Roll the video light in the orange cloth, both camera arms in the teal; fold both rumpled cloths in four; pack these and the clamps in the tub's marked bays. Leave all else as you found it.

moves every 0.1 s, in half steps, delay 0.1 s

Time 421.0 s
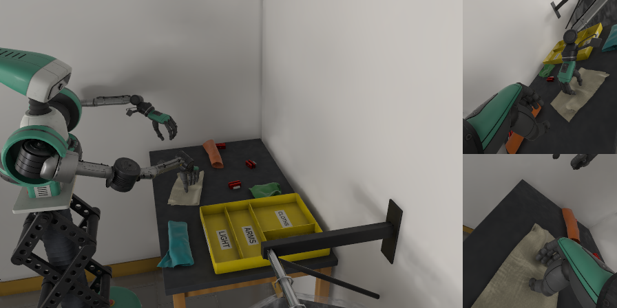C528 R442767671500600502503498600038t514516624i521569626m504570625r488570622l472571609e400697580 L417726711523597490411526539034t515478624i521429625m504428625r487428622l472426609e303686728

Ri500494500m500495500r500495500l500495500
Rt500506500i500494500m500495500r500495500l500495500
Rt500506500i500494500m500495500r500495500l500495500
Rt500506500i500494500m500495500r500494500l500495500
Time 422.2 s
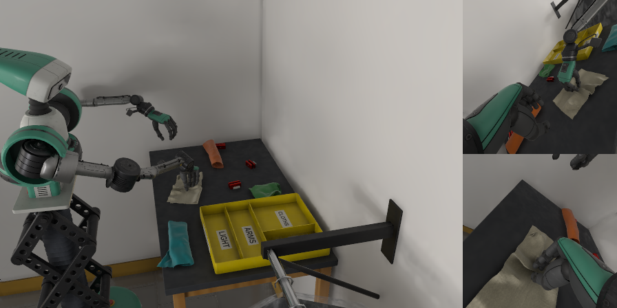C528 R443767671500600502502498600007t514528625i521548625m504551626r487549622l472552609e400697580 L417726711523597490411526539034t515478624i521429625m504428625r487428622l472426609e303686728

Rt501513498i500497499m500499499
Rt502521495i499493497m500498498
Rt502526492i499490496m501496497
hold
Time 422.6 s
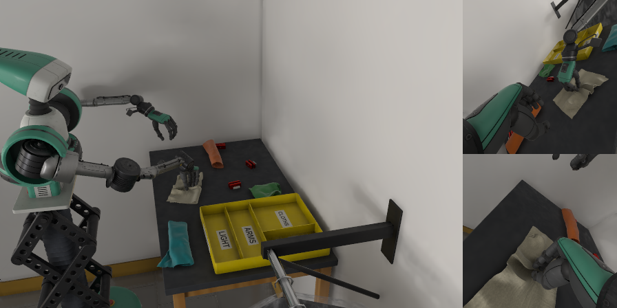C528 R443767672500600502502498600003t515531625i521548625m504550625r487547621l473549609e400697580 L417726711523597489411526539034t515478624i521429625m504428625r487428622l472426609e303686728

hold
Rt501520493m500495497
R500506497
R500496497
R500482497m500494498e513484488
R500464497e521474482
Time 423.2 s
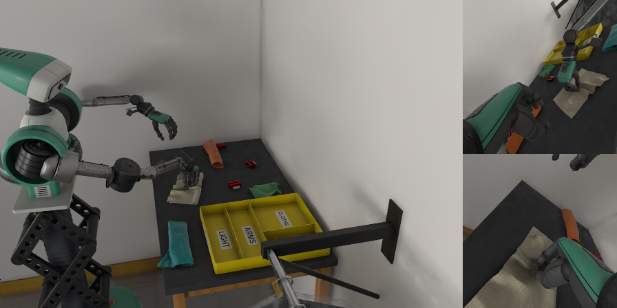C528 R442767672500600503502497600000t516534624i523548625m504550625r487547621l473549609e400698579 L417726711523597489411526539034t515478624i521429625m504428625r487428622l472426609e303687728

R499448498t501520493e523474478
R499444498i497489495e519478478
R499444498e518478481
R500444500501502502500m501497498
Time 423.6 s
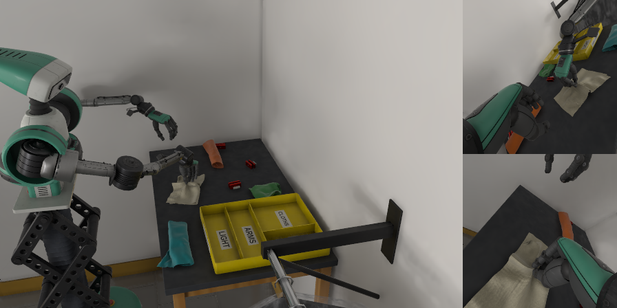C528 R443758671500600502503498600000t515537624i523548625m504547624r487547621l473549609e404693575 L418726711523597489411526539034t515478624i521429625m504428625r487428622l472426609e303686728

R500446500501504502500
R500444500i496489495
R500444500502504499500m500496498
R499444498503508500500t502518494
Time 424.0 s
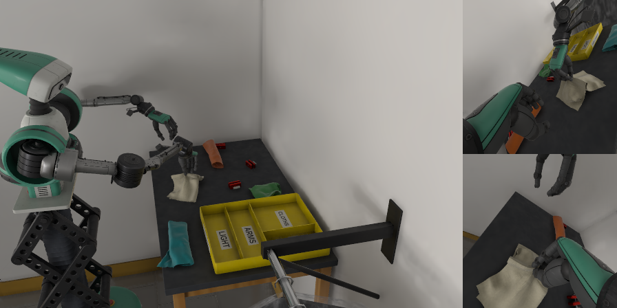C528 R443747671500600503504497600000t515537624i523549625m504548624r487547621l473549609e407688571 L418726711523597489411526539034t515478624i521429625m504428625r487428622l472426609e303687728

R500446497506512501500
R501446494506514501500e514472472
R499446496507514500500
R499448496504514499500
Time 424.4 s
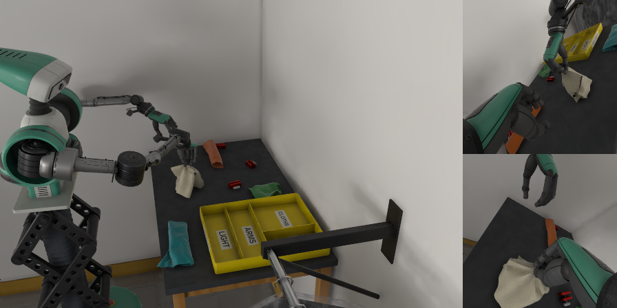C528 R443736671501600506512494599000t514538624i520550626m504548624r487547621l473549609e410684567 L418726711523597489411526539034t515478624i521429625m504428625r487428622l472426609e303687728

R499456496504512499500
R499462496504510499500
R500472497503506500500
R500484497501504502500
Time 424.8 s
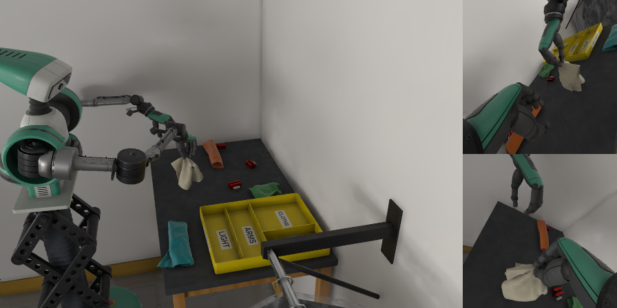C528 R443727670502600509520490597000t514538624i520550626m504548624r487547621l473549609e412679562 L418726711523597489411526539034t515478624i521429625m504428625r487428622l472426609e303686728

R502494499
hold
hold
hold
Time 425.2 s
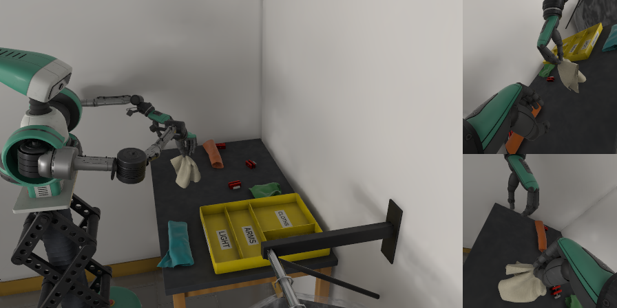C528 R443724670502599510522490597000t514538624i520550626m504548624r487547621l473549609e412678562 L418726711523597489411526539034t515478624i521429625m504428625r487428622l472426609e303686728

hold
hold
hold
hold
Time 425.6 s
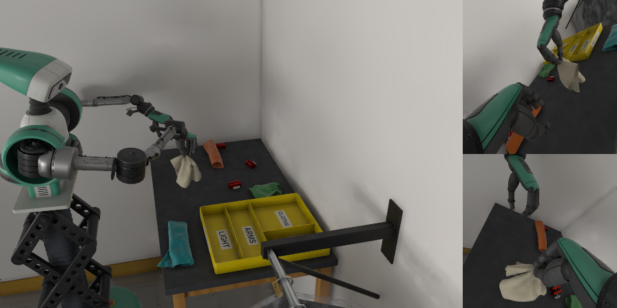C528 R443725670502599510522490597000t514538624i520550626m504548624r487547621l473549609e412678562 L418726711523597489411526539034t515478624i521429625m504428625r487428622l472426609e303686728

hold
hold
hold
hold
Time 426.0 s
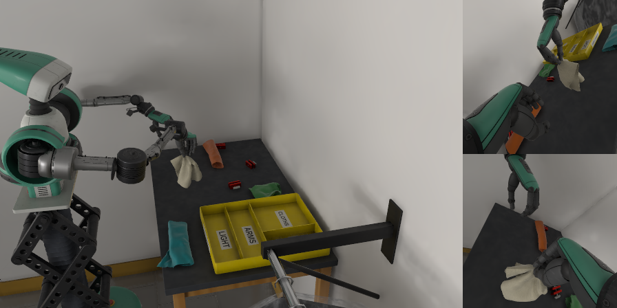C528 R443725670502599510522490597000t514538624i520550626m504548624r487547621l473549609e412678562 L418726711523597489411526539034t515478624i521429625m504428625r487428622l472426609e303686728

hold
hold
hold
hold
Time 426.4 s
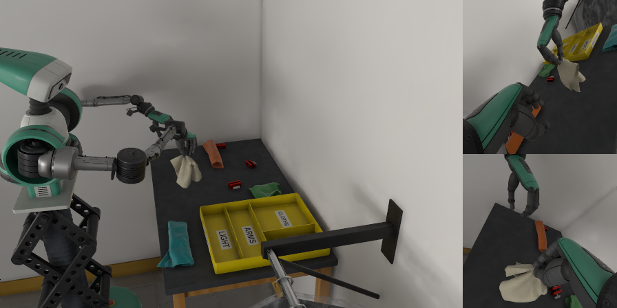C528 R443725670502599510522490597000t514538624i520550626m504548624r487547621l473549609e412678562 L418726711523597489411526539034t515478624i521429625m504428625r487428622l472426609e303686728

hold
hold
hold
hold
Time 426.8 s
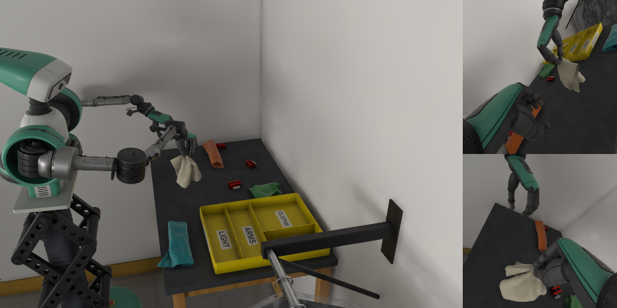C528 R443725670502599510522490597000t514538624i520550626m504548624r487547621l473549609e412678562 L418726711523597489411526539034t515478624i521429625m504428625r487428622l472426609e303686728

hold
hold
hold
hold
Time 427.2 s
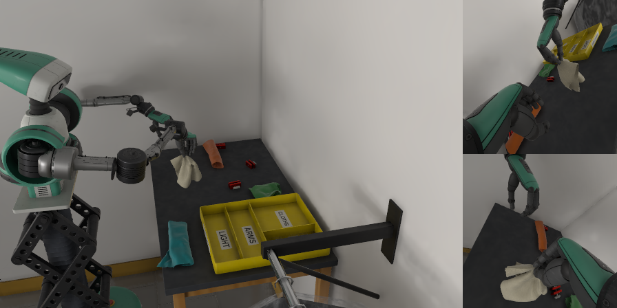C528 R443725670502599510522490597000t514538624i520550626m504548624r487547621l473549609e412678562 L418726711523597489411526539034t515478624i521429625m504428625r487428622l472426609e303686728

hold
hold
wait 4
R503492488502506499500
R506486475502514499500
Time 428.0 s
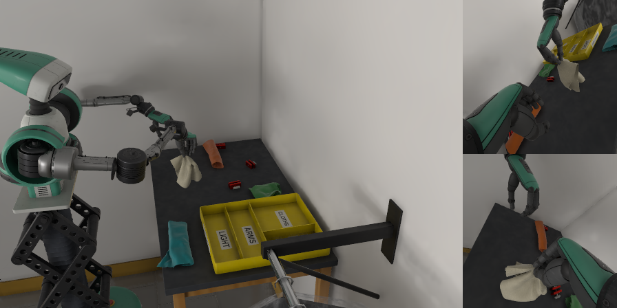C528 R443725670502599510522490597000t514538624i520550626m504548624r487547621l473549609e412678562 L418726711523597489411526539034t515478624i521429625m504428625r487428622l472426609e303686728

R510478460502522499500
R511476452500528500500e507474450
R513476448500530500500
R512478446500530500500
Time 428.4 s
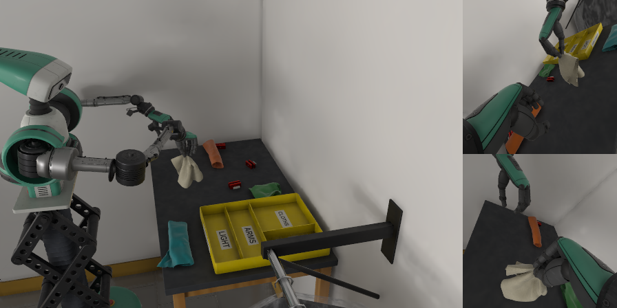C528 R445721663504599510535489593000t514538624i520550626m504548624r487547621l473549609e413676554 L418726711523597489411526539034t515478624i521429625m504428625r487428622l472426609e303686728

R512482443500530500500
R512484443502530499500
R513486440502530499500
R512488439500528500500
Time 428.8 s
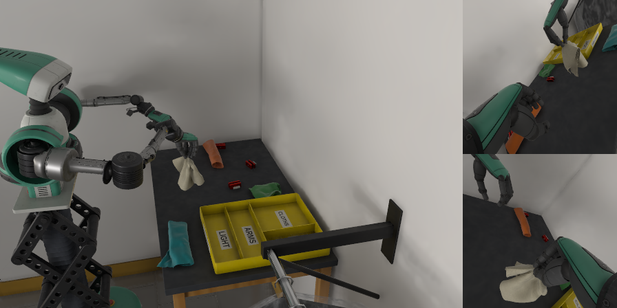C528 R448717652507599510554488583000t514539624i520550626m504547624r487547621l473549609e413673543 L418726711523597489411526539034t515478624i521429625m504428625r487428622l472426609e303687728

R511490434500530500500
R511492434500530500500e490490450
R510492433500530500500
R510492433500530500500
